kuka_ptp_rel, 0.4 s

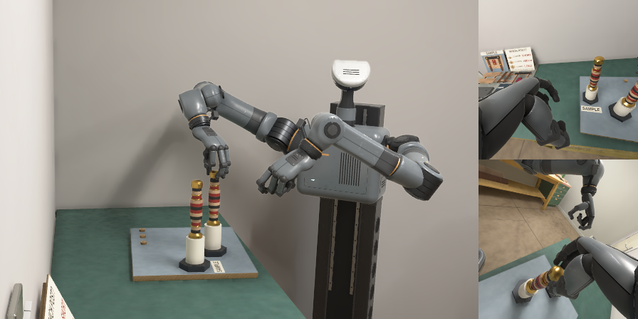R joints 127 97 -111 110 137 -63 -37, 517 -258 266, 0 -1 -100, 43 90 -1, 36, tips 17 20 124, 26 72 125, 6 73 125, -13 40 66. L joints 74 37 -39 87 79 -80 41, 634 -23 259, -28 -33 -90, -89 44 11, 25, tips 18 -18 108, 26 -74 109, 6 -44 75, -13 -40 66. Torso joints 616. Camera 2174 550 648, -90 -40 -18, -41 91 4

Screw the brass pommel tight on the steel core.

R: PTP_REL {A1 -11.39, A2 -16.41, A3 9.73, A4 -21.83, A5 13.31, A6 -28.79, A7 -45.47}
R: GRIP(36.1)
L: PTP_REL {A1 -0.08, A2 0.07, A3 0.02, A4 0.20, A5 -0.03, A6 0.01, A7 0.08}
